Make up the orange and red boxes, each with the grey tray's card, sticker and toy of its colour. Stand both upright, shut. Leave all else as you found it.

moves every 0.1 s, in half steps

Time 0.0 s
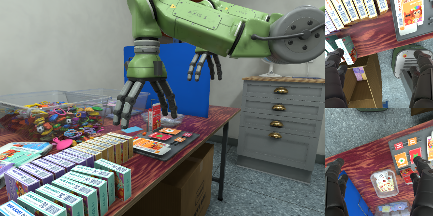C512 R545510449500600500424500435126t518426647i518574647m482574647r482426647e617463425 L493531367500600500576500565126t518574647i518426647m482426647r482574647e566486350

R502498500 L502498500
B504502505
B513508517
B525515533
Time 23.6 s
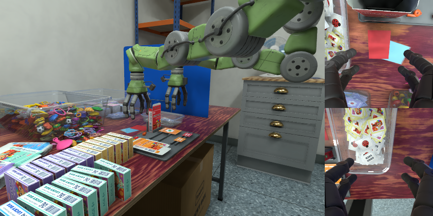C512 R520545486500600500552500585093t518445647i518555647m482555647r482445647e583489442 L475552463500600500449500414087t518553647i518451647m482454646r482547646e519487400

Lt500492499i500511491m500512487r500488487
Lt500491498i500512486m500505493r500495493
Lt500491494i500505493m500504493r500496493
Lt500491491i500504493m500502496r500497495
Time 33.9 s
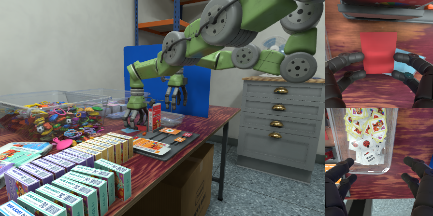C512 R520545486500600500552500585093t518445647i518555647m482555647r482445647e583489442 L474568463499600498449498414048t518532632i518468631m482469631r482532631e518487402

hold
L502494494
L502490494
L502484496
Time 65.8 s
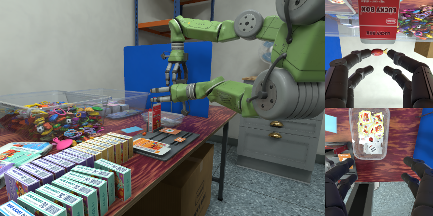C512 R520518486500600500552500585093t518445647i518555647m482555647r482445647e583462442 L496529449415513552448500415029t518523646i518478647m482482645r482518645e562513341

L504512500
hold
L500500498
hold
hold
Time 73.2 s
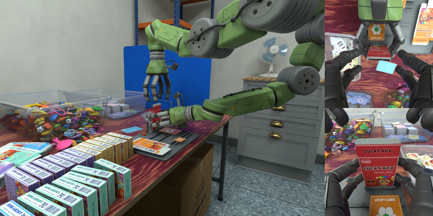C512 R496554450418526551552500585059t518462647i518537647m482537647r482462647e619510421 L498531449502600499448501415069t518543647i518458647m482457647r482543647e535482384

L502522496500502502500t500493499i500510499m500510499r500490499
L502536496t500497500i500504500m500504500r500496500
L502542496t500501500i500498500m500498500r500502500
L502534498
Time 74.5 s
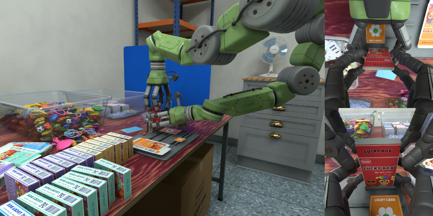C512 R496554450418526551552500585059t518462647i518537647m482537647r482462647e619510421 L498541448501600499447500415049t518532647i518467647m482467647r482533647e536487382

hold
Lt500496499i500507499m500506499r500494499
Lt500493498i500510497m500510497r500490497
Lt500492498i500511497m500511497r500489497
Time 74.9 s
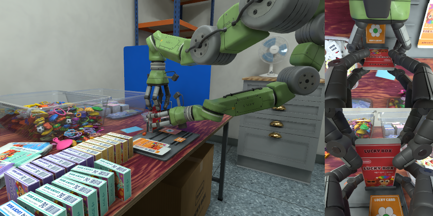C512 R496554450418526551552500585059t518462647i518537647m482537647r482462647e619510421 L498541448501600499447500415031t518524646i518477646m482476646r482524646e536487382

Lt500500501i500500501m500500501r500500501
Lt500502501i500499501m500498501r500502501
Li500496502m500496502r500504502
hold
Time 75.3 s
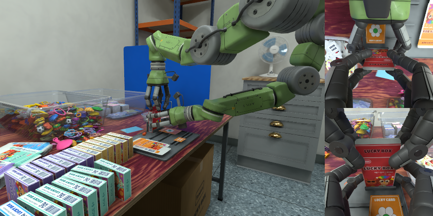C512 R496554450418526551552500585059t518462647i518537647m482537647r482462647e619510421 L498541448501600499447500415026t518522646i518480646m482479646r482521646e536487382

hold
Li500499500
hold
hold
L502502498
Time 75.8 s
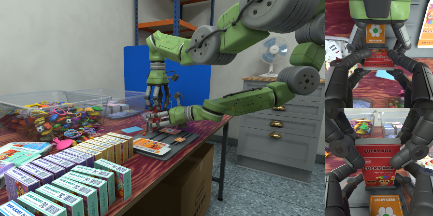C512 R496554450418526551552500585059t518462647i518537647m482537647r482462647e619510421 L498541448501600499447500415028t518522646i518478646m482478646r482522646e536487382

L504504498
L504506496
L504508496
hold
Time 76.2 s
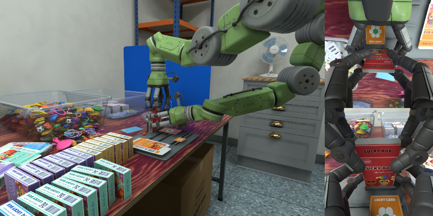C512 R496554450418526551552500585059t518462647i518537647m482537647r482462647e619510421 L499542448501600499447500415028t518522646i518478646m482478646r482522646e536488382

hold
L500492500
L496486502
L476484515
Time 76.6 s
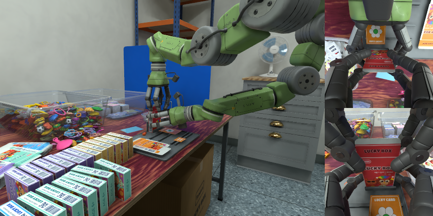C512 R496554450418526551552500585059t518462647i518537647m482537647r482462647e619510421 L498541448501600499447500415028t518522646i518478646m482478646r482522646e536487382

L457488525
R500500498500502500500 L465490521
Li500501500m500501500r500499500
L500498498t500497499i500506498m500506498r500494498
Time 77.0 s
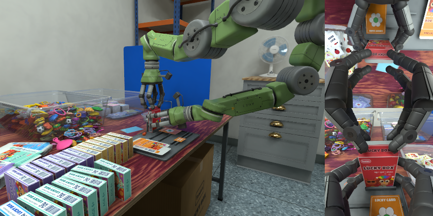C512 R495554450418526551553500585059t518462647i518537647m482537647r482462647e619510421 L492540452501600499447500415028t518522646i518478646m482478646r482522646e532482387

Lt500493498i500511497m500511497r500489497
Lt500500501i500499501m500499501r500501501
hold
Li500493502
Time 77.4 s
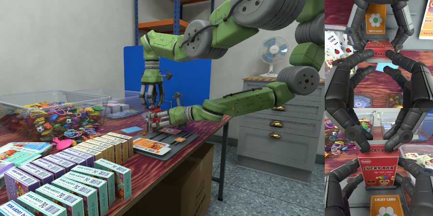C512 R496554450418526551553500585059t518462647i518537647m482537647r482462647e619510421 L492540452501600499447500415023t518520646i518482646m482481646r482519646e532483387

hold
Lm500499500r500501500
hold
Rt500502500i500497500m500497500r500503500
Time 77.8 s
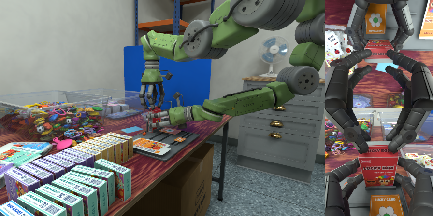C512 R496554450418526551553500585059t518462647i518537647m482537647r482462647e619510421 L492540452501600499447500415027t518522647i518478647m482478647r482522647e532483387

Ri500498500
Rt500501500
Rm500498500r500502500
hold
Ri500498500
hold
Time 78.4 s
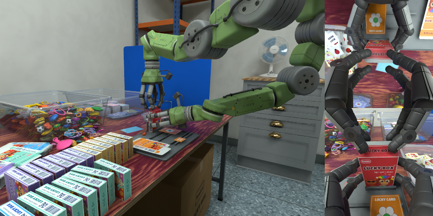C512 R496554450418526551553500585060t518462647i518538647m482538647r482462647e619510421 L492540452501600499447500415027t518522647i518478647m482478647r482522647e532483387

hold
Rt500501500i500499500m500499500r500501500
Rt500501500i500499500m500499500r500501500
Rt500499500i500501500m500501500r500499500
Rt500498500i500502500m500502500r500498500
Rt500497500i500503500m500503500r500497500
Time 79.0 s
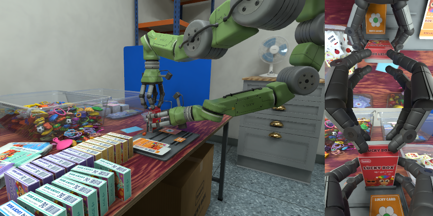C512 R496554450418526551553500585062t518461647i518539647m482539647r482461647e619510421 L492540452501600499447500415027t518522647i518478647m482478647r482522647e532483387

hold
hold
hold
hold
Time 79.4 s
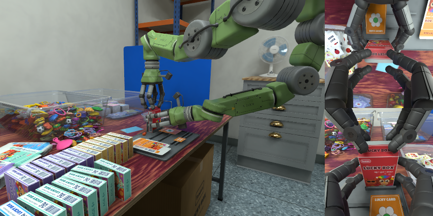C512 R496554450418526551553500585066t518459647i518541647m482541647r482459647e619510421 L492540452501600499447500415027t518522647i518478647m482478647r482522647e532483387

hold
R500498498500502500500
hold
hold
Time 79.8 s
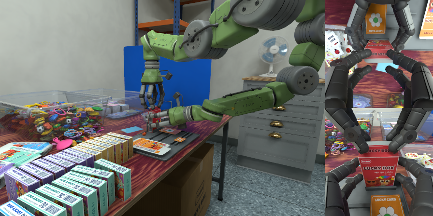C512 R496554450419526552554500584066t518459647i518541647m482541647r482459647e619510421 L492540452501600499447500415027t518522647i518478647m482478647r482522647e532483387

hold
R502498498
Rt500505500i500495500m500495500r500505500
hold
Rt500505500m500495500
Rt500501499m500498499
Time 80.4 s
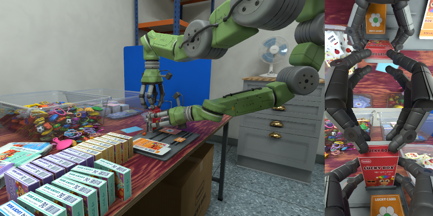C512 R496554450419526552554500584060t518462647i518538647m482538647r482462647e619510421 L492540452501600499447500415027t518522647i518478647m482478647r482522647e532483387

Rt500503499i500496499m500496499r500504499
hold
hold
hold
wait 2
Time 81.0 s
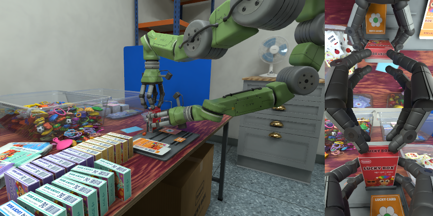C512 R496554450419526552554500584059t518463646i518538646m482538646r482463646e619510421 L492540452501600499447500415027t518522647i518478647m482478647r482522647e532483387

L496498502
L488500506500502500500
L484500508
L486500508
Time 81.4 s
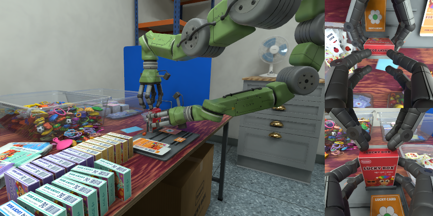C512 R496554450419526552554500584059t518463646i518538646m482538646r482463646e619510421 L490540453501600499446500416027t518522647i518478647m482478647r482522647e530481389

L488502506
L490502506
L492504504
L494504502
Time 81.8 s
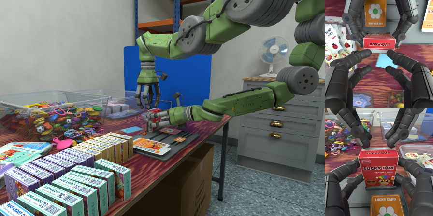C512 R496554450419526552554500584059t518463646i518538646m482538646r482463646e619510421 L487541455501600499446500416027t518522647i518478647m482478647r482522647e528479390

L496506500
L498508500
hold
L502506498
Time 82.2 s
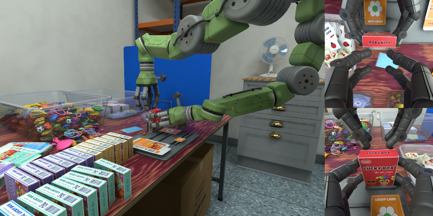C512 R496554450419526552554500584059t518463646i518538646m482538646r482463646e619510421 L487542455501600499446500416027t518522647i518479646m482478647r482522647e528479391

L502504498
L502502498
hold
L502498498
L502496498
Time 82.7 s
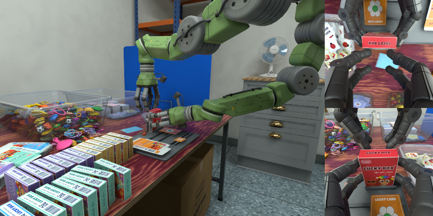C512 R496554450419526552554500584059t518463646i518538646m482538646r482463646e619510421 L487543455501600499446500416027t518522647i518478647m482478647r482522647e528479391

L502494498
hold
L502496498
L502496496
